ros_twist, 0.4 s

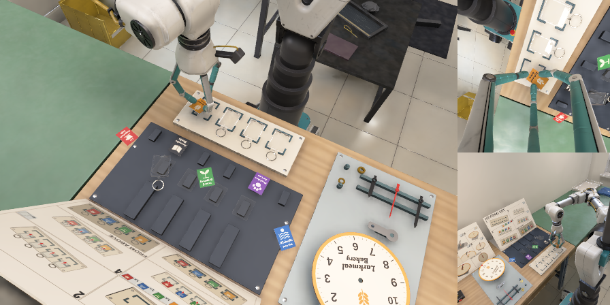R 342 -116 51, -11 -3 -99, 99 -10 -10, 27, tips 0 -20 199, 17 9 199, -18 10 199. Camera 739 167 644, -45 -23 -87, -51 86 4

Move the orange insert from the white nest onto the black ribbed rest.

twist: {linear: {x: 0.132, y: 0.094, z: 0.002}, angular: {x: 0.11, y: 0.09, z: 0.23}}
gripper: {position: 0.025}
thumb: {thumb_x: 0.000, thumb_y: 0.000, thumb_z: 0.000}
index: {index_x: 0.000, index_y: 0.000, index_z: 0.000}
middle: {middle_x: 0.000, middle_y: 0.000, middle_z: 0.000}
